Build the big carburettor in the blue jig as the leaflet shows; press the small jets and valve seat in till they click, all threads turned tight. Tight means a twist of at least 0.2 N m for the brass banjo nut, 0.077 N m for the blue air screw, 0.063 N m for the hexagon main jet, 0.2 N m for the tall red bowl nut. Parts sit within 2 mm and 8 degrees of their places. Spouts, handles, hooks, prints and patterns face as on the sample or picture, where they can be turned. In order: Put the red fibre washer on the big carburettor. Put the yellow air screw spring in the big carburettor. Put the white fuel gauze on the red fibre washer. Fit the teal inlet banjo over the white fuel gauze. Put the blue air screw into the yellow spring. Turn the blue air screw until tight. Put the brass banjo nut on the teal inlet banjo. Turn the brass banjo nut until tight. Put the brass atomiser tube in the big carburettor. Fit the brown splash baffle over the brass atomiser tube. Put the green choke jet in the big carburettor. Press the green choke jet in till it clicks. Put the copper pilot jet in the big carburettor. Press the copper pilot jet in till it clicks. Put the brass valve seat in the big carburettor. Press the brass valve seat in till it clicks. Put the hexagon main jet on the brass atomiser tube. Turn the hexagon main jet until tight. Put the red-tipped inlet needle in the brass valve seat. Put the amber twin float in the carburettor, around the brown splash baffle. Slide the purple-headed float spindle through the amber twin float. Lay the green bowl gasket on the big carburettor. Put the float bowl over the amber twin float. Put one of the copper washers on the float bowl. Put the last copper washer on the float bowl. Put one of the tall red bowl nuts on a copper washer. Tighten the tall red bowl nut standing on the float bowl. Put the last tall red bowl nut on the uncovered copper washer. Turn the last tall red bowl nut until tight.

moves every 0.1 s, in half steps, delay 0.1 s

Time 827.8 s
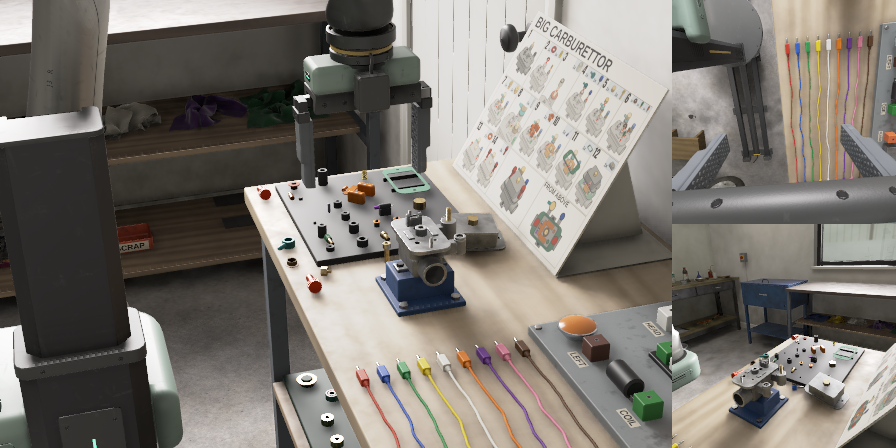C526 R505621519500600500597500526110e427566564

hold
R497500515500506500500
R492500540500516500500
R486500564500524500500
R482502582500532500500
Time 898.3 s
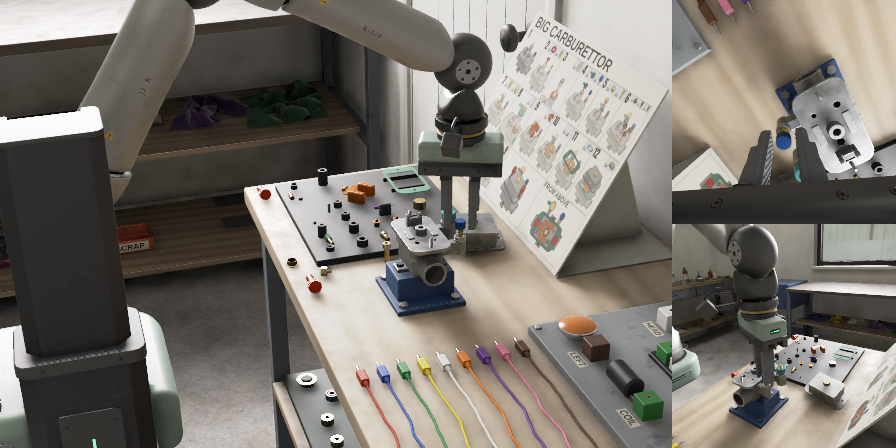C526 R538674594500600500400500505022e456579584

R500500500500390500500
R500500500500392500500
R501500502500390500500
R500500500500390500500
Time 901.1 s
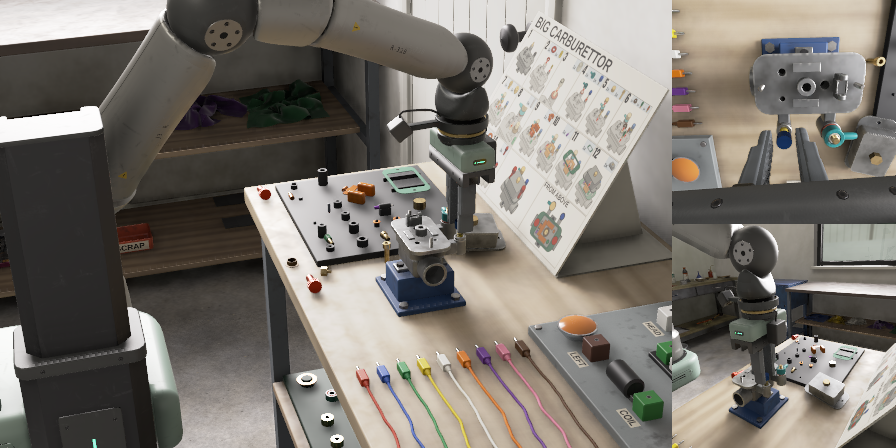C526 R539674594500600500468500595022e465583553

R500500500500512500494
R500500500500550500500
R500500500500588500500
R500500500500606500500
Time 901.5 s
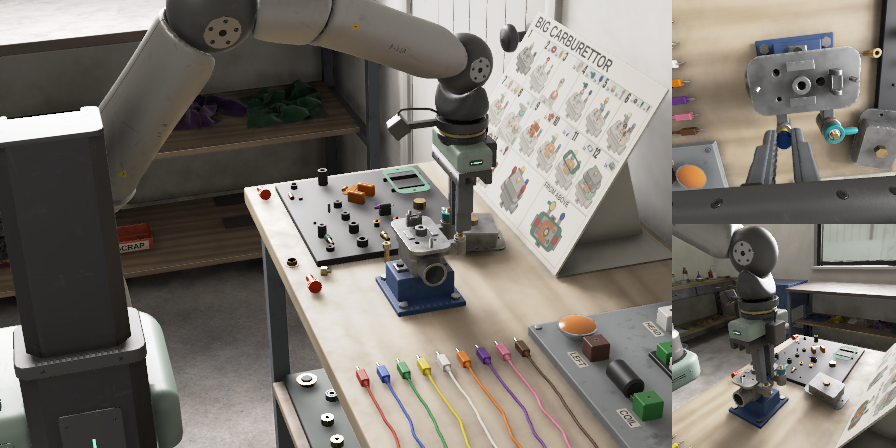C526 R539674594500600500484500599013e464583554

R500500500500610500495e491492525
R500500500500610500500
R500500500500610500500
R500500500500610500500
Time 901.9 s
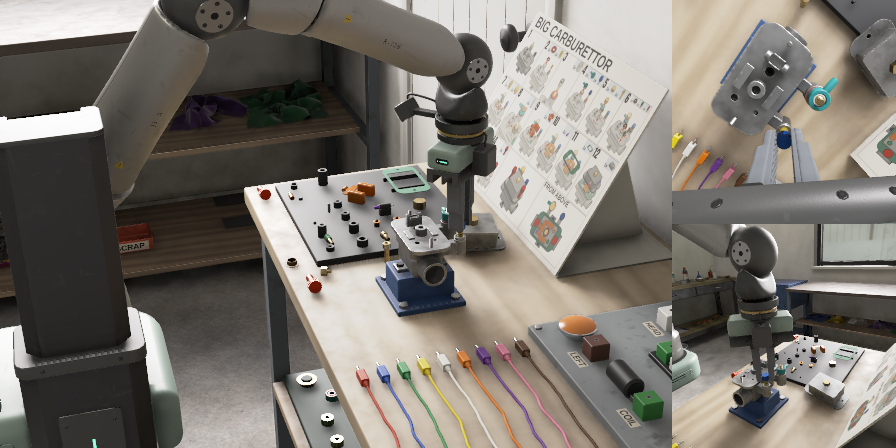C526 R539674594500600500561500579013e462581560

R500500500500610500500
R500500500500610500500e494496519
R500500500500610500500
R500500500500608500500
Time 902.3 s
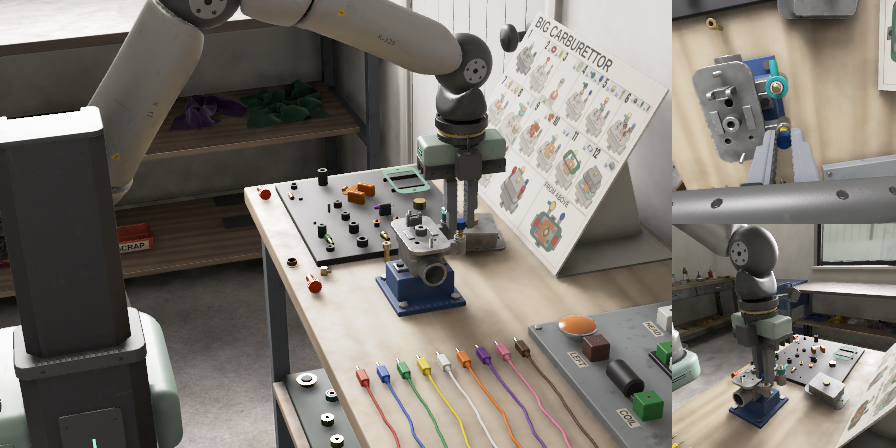C526 R539674594500600500600500507013e460579566

R500500500500608500500
R500500500500610500500
R500500500500610500500
R500500500500610500500e497498515
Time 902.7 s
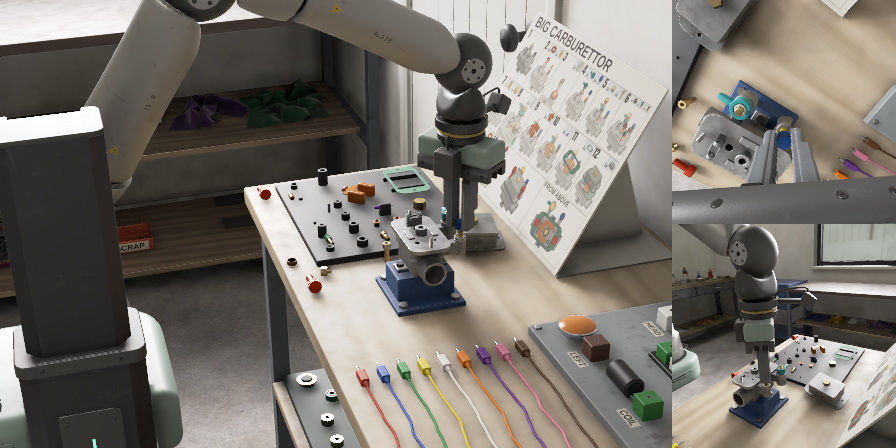C526 R539674594500600500573500431013e459579571

R500500500500610500500
R500500500500610500500
R500500500500610500500
R500500500500608500500
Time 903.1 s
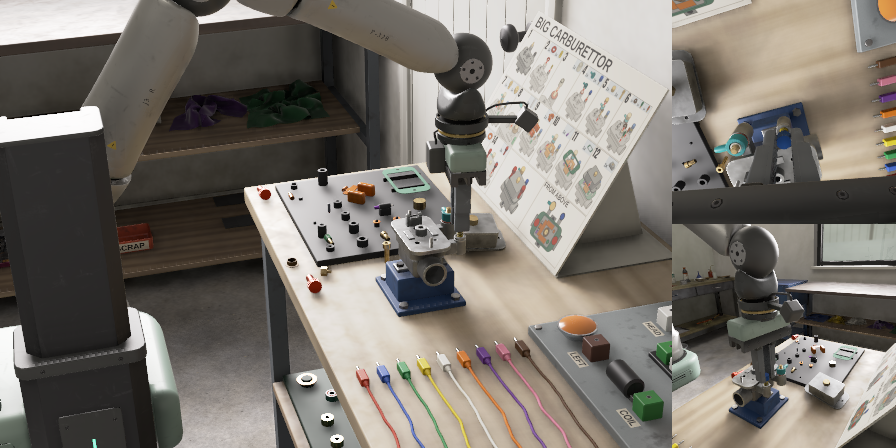C526 R539674594500600500498500400013e458578575

R500498500500610500500
R500498500500610500500e496500514
R500498500500610500500
R500498500500610500500
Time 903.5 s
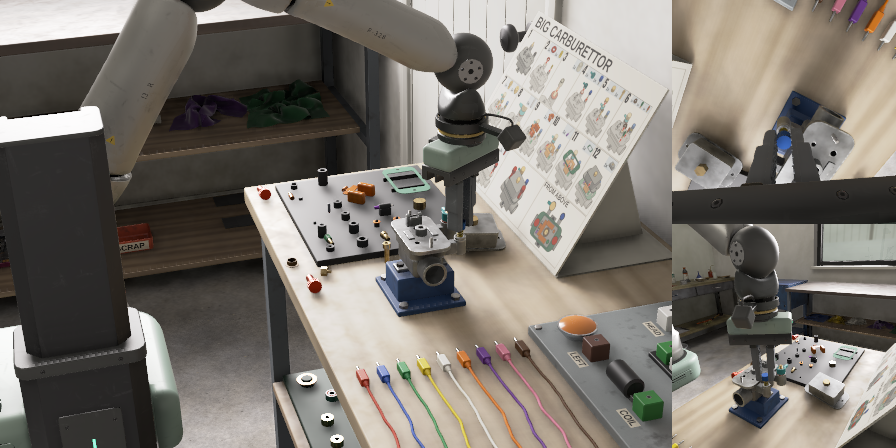C526 R539674594500600500425500434013e457578580

R500498500500610500500
R500498500500610500500
R500498500500610500500
R500498500500610500500e497502515
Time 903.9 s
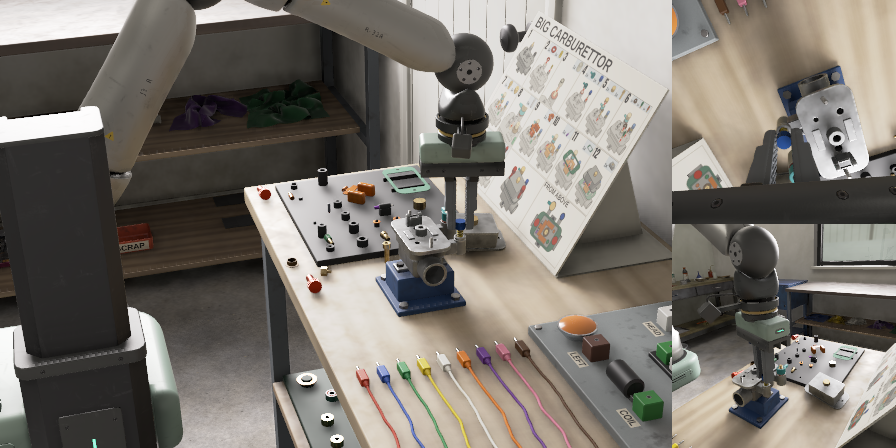C526 R539674594500600500401500512013e456579584

R500498500500602500500
R500498500500562500500
R500498500500522500500
hold
